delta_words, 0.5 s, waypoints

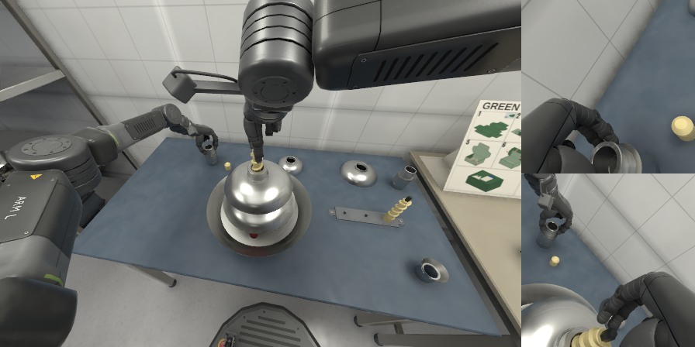R -13 240 292, 0 100 0, -12 0 99, 30, tips 15 23 125, 23 67 125, 6 68 125, -10 43 57, -22 41 52. L -235 477 589, 0 100 0, -64 0 -77, 36, tips 15 -21 125, 24 -72 126, 6 -73 126, -10 -40 66, -21 -39 60. Base. Head 10 39. Camera 558, -2 74 68, 100 2 0

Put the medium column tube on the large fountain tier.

R right 0 open 19t500492500i501511500m500510500r500496508l501498507 L right 0 close 17t501477494i499511497m499512497r500500494l501499496 B500500500
